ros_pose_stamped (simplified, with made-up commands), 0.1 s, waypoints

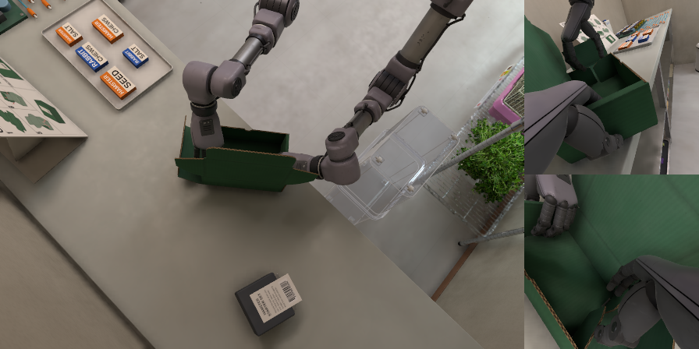R 673 -14 938, 2 -9 -100, 55 83 -7, 56, tips 14 11 124, 24 82 125, 5 82 125, -14 83 121, -36 83 109. L 550 162 875, -10 -27 -96, -61 78 -15, 10, tips 16 -34 124, 22 -59 125, 5 -60 124, -12 -60 121, -31 -61 110. Base. Camera 975 252 1961, -31 -10 -95, -64 76 13
right_pose: {position: {x: 0.6730, y: -0.0139, z: 0.9379}, orientation: {x: 0.288, y: 0.956, z: -0.041, w: 0.022}}
right_gripper: {position: 0.0558}
right_thumb: {thumb_x: 0.0143, thumb_y: 0.0114, thumb_z: 0.1238}
right_index: {index_x: 0.0237, index_y: 0.0821, index_z: 0.1253}
right_middle: {middle_x: 0.0050, middle_y: 0.0823, middle_z: 0.1250}
right_ring: {ring_x: -0.0140, ring_y: 0.0827, ring_z: 0.1212}
right_little: {little_x: -0.0355, little_y: 0.0825, little_z: 0.1093}
left_pose: {position: {x: 0.5501, y: 0.1618, z: 0.8754}, orientation: {x: 0.313, y: -0.939, z: 0.112, w: 0.091}}
left_gripper: {position: 0.0104}
left_thumb: {thumb_x: 0.0156, thumb_y: -0.0342, thumb_z: 0.1237}
left_index: {index_x: 0.0215, index_y: -0.0590, index_z: 0.1249}
left_middle: {middle_x: 0.0050, middle_y: -0.0603, middle_z: 0.1236}
left_ring: {ring_x: -0.0119, ring_y: -0.0599, ring_z: 0.1215}
left_little: {little_x: -0.0309, little_y: -0.0607, little_z: 0.1096}
base: {forward: 0.0000, left: 0.0000, turn_left: 0.000}

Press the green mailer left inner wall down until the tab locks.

right_pose: {position: {x: 0.6715, y: -0.0143, z: 0.9342}, orientation: {x: 0.288, y: 0.956, z: -0.046, w: 0.023}}
right_gripper: {position: 0.0563}
right_thumb: {thumb_x: 0.0146, thumb_y: 0.0110, thumb_z: 0.1239}
right_index: {index_x: 0.0235, index_y: 0.0823, index_z: 0.1253}
right_middle: {middle_x: 0.0050, middle_y: 0.0825, middle_z: 0.1250}
right_ring: {ring_x: -0.0140, ring_y: 0.0834, ring_z: 0.1222}
right_little: {little_x: -0.0351, little_y: 0.0828, little_z: 0.1093}
left_pose: {position: {x: 0.5465, y: 0.1614, z: 0.8785}, orientation: {x: 0.326, y: -0.932, z: 0.118, w: 0.107}}
left_gripper: {position: 0.0084}
left_thumb: {thumb_x: 0.0160, thumb_y: -0.0360, thumb_z: 0.1233}
left_index: {index_x: 0.0214, index_y: -0.0588, index_z: 0.1248}
left_middle: {middle_x: 0.0050, middle_y: -0.0591, middle_z: 0.1235}
left_ring: {ring_x: -0.0118, ring_y: -0.0596, ring_z: 0.1214}
left_little: {little_x: -0.0306, little_y: -0.0603, little_z: 0.1095}
base: {forward: 0.0000, left: 0.0001, turn_left: 0.000}
